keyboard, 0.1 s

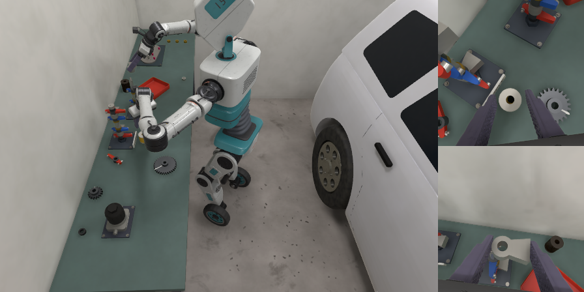R -448 820 1324, -64 77 -3, -4 0 100, 64. L -371 1001 1061, -24 94 26, 73 0 68, 51. Base. Camera 1129, 3 74 67, 100 -4 0

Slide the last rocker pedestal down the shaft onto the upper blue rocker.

R> f9 s6 x10 L> a13 f6 s19 k2 q1 l2
